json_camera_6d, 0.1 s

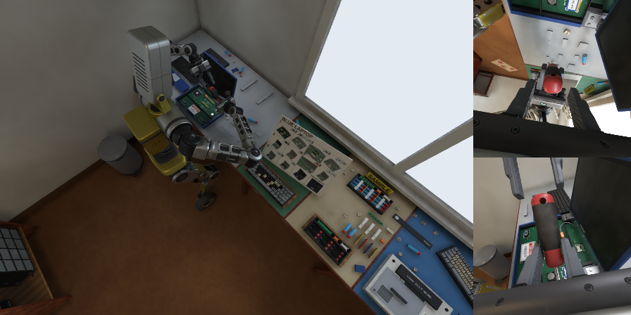R -117 -352 1353, -55 -51 66, 79 -56 23, 28. L -163 -431 1318, 46 80 39, 79 -56 24, 50. Base. Camera 1268, -2 -41 -91
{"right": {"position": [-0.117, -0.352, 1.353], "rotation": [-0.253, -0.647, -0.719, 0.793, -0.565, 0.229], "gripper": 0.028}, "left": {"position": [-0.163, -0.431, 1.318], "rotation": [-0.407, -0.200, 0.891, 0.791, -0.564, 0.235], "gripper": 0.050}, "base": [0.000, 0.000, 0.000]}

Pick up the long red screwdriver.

{"right": {"position": [-0.117, -0.353, 1.352], "rotation": [-0.253, -0.647, -0.719, 0.793, -0.565, 0.229], "gripper": 0.000}, "left": {"position": [-0.155, -0.414, 1.328], "rotation": [-0.405, -0.201, 0.892, 0.791, -0.566, 0.231], "gripper": 0.050}, "base": [0.000, 0.000, 0.000]}
